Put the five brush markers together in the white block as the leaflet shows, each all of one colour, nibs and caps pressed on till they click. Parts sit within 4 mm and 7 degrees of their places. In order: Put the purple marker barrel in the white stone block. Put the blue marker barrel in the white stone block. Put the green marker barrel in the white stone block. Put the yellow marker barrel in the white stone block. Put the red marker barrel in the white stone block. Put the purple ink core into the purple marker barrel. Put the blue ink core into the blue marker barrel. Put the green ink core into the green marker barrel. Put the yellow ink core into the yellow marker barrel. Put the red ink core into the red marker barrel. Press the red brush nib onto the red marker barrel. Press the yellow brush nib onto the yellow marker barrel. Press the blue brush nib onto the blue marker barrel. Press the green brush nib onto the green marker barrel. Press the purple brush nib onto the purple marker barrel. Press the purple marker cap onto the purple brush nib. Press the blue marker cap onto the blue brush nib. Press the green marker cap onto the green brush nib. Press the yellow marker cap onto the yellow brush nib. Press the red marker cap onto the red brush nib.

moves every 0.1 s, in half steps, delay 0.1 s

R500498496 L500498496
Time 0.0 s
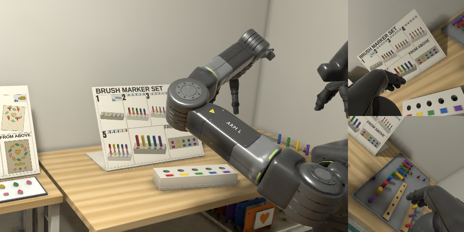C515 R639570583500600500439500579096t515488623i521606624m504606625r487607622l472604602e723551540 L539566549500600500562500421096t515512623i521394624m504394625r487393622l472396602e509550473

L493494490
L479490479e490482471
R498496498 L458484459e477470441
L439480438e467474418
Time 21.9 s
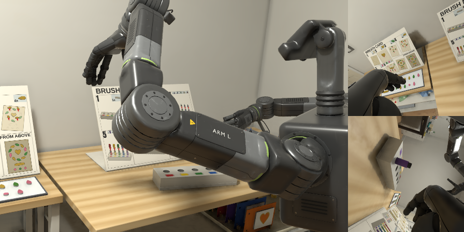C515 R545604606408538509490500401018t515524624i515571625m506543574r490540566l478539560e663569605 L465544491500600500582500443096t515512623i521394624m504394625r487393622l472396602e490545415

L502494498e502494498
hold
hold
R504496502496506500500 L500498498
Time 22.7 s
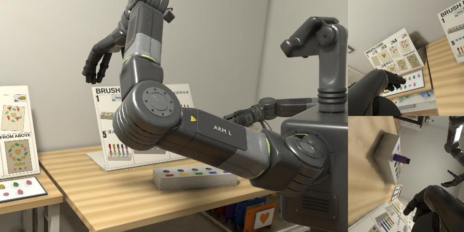C515 R547604609410541517478493403018t515524624i515571625m506543574r490540566l478539560e665569604 L464544491500600500582500443096t515512623i521394624m504394625r487393622l472396602e490543415

R516502527478532495500
R516502527478532495500
R516502527476534495500
R516502527478534497500
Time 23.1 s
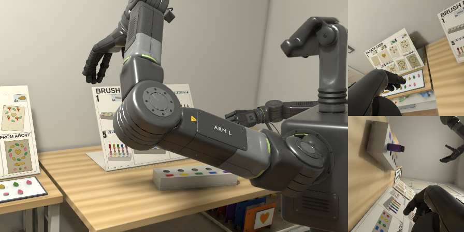C515 R551605615418549530456479413018t515524624i515571625m506543574r490540566l478539560e671571600 L464544491500600500582500443096t515512623i521394624m504394625r487393622l472396602e490543415

R517502525478532497500
R516504527478532495500
R514504527478532495500e517516487 Le498500500
R514502527478532495500e515518487
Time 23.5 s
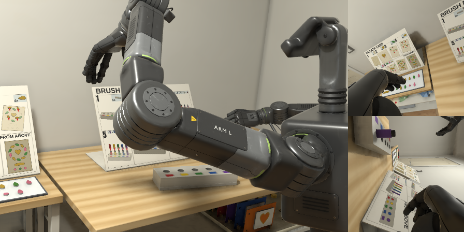C515 R554607622428557539436468430018t515524624i515571625m506543574r490540566l478539560e675573597 L465544491500600500582500443096t515512623i521394624m504394625r487393622l472396602e490543415

R514500527478532495500e513512491
R516504527476534495500e508504492
R514504527476534495500e506502494
R514502529476532495500e506500496
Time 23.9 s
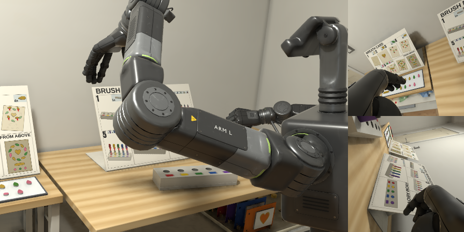C515 R558609628441567545421461453018t515524624i515571625m506543574r490540566l478539560e678576595 L465544491500600500582500443096t515512623i521394624m504394625r487393622l472396602e490543415

R514504529476532495500e502500498
R516506531476534493500e498504500
R516504531478534493500e498508500
R516502531478534495500e496508502
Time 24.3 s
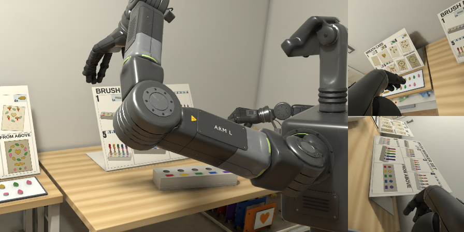C515 R561610635455577545411459480018t515524624i515571625m506543574r490540566l478539560e678576595 L465544491500600500582500443096t515512623i521394624m504394625r487393622l472396602e490543415

R514502529478534495500
R514504531478534495500
R514504531478534495500
R516506531476532495500
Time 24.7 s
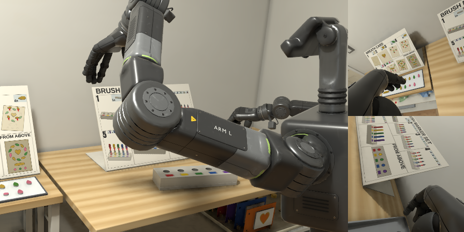C515 R565612641468585541408462508018t515524624i515571625m506543574r490540566l478539560e677576596 L465544491500600500582500443096t515512623i521394624m504394625r487393622l472396602e490544415

R514504529476532495500
R514504531478534495500
R514504531478532493500
R516506531478532493500
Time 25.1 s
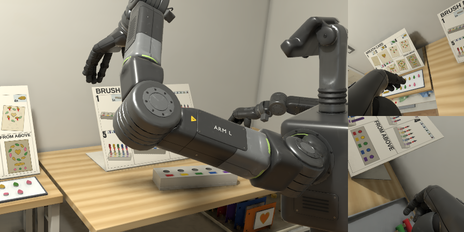C515 R569614648481593532412469536018t515524624i515571625m506543574r490540566l478539560e674574598 L465544491500600500582500443096t515512623i521394624m504394625r487393622l472396602e490544415

R516506529478532495500
R516506529478534495500
R514506531478534495500
R514508531478532495500
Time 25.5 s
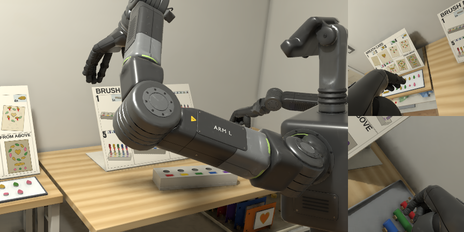C515 R572616654491598520423481560018t515524624i515571625m506543574r490540566l478539560e670569601 L465544491500600500582500443096t515512623i521394624m504394625r487393622l472396602e490544415

R514512531478532493500
R514516527478532493500
R511520521480528495500
R507520512488520497500
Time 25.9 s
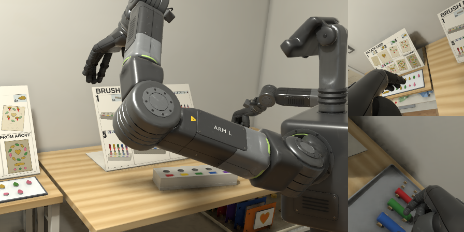C515 R575619660498600505438495579018t515524624i515571625m506543574r490540566l478539560e663564604 L464544491500600500582500443096t515512623i521394624m504394625r487393622l472396602e490544415

R506516506494512498500
R504508500
hold
R500498498
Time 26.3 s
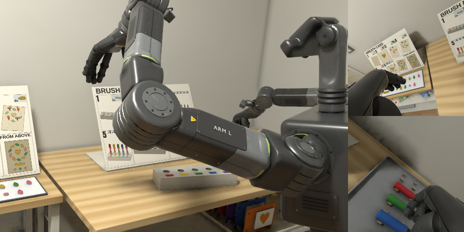C515 R576623661500600500444500583018t515524624i515571625m506543574r490540566l478539560e660562606 L465544491500600500582500443096t515512623i521394624m504394625r487393622l472396602e490544415

R500498498500500500500
hold
R500502498
R498512500
R498522500
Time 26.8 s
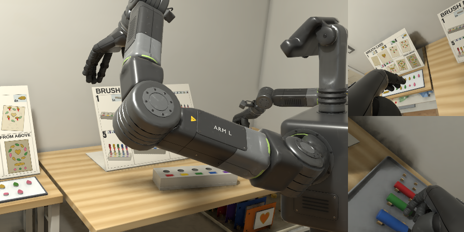C515 R576624661500600500444500583018t515524624i515571625m506543574r490540566l478539560e660562606 L465544491500600500582500443096t515512623i521394624m504394625r487393622l472396602e490544415

R498528498
R498524498t500505500i500496500
R500516498
R500508498t500505500i500495500
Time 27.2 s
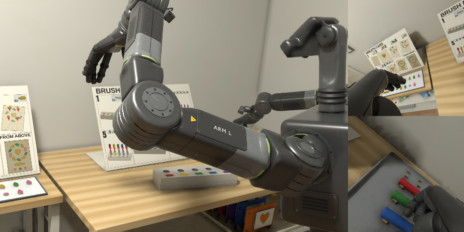C515 R575629662500600500444500583015t515526624i515569625m506543574r490540566l478539560e658562606 L464544491500600500582500443096t515512623i521394624m504394625r487393622l472396602e490544415

Rt500505500i500495500
Rt500504500i500495500
Rt500504500i500495500
Rt500499500i500495500
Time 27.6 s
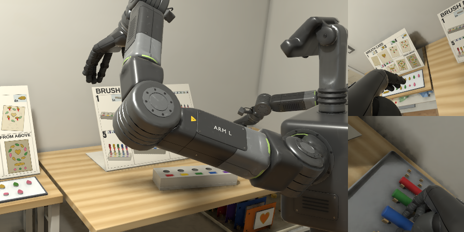C515 R575630662500600500444500583008t515530625i515564626m506543574r490540566l478539560e658562607 L465544491500600500582500443096t515512623i521394624m504394625r487393622l472396602e490544415

Rt501507498i501494498m500500499r500500499
Rt501514496i502488496m500500497r500500497l501500497
R502496498t502521493i503484494
R502486498m500500497r500500497
R508476500i503483494m500500497r500500497l501501497
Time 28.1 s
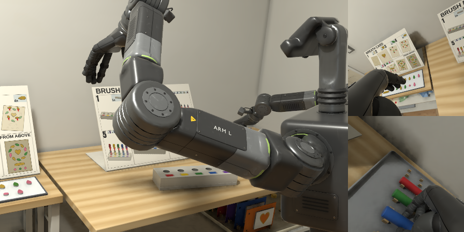C515 R576630662500600500444500583006t515532624i516561625m506543572r490540564l479539557e658562607 L464544491500600500582500443096t515512623i521394624m504394625r487393622l472396602e490544415

R531466510m500500497
R561466524m500500497r500500497
R584482535m500500497r500501497l500500498
R592502539
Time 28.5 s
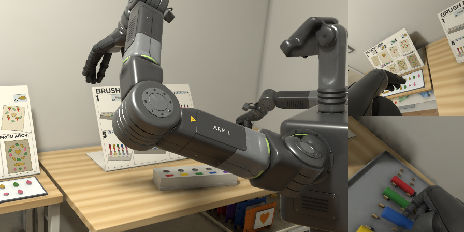C515 R582625664500600500444500583005t515533624i516561625m506544568r490540561l479540554e663565604 L464544491500600500582500443096t515512623i521394624m504394625r487393622l472396602e490544415

R570518530m500500497r500501497l500500498
R539522518
R516514507
Rt503518494m500501498r500501499l500501499
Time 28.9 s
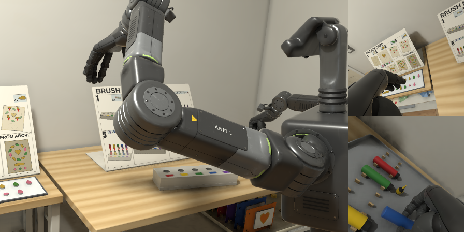C515 R596628671499600500444500583005t515533624i516561625m506544565r490541557l479540552e670570601 L465543491500600500582500443096t515512623i521394624m504394625r487393622l472396602e490544415

hold
hold
Rr499501499l500501499
R500500498
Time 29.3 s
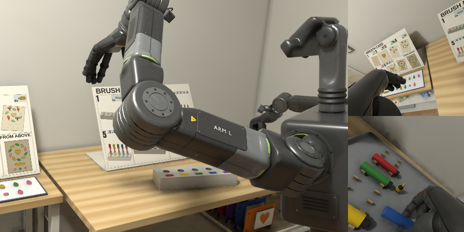C515 R597629671500600500444500583005t515533624i516561625m506545563r490542556l478541551e670570601 L465544491500600500582500443096t515512623i521394624m504394625r487393622l472396602e490544415

R500502498
R500504496
R500504496
R500504498
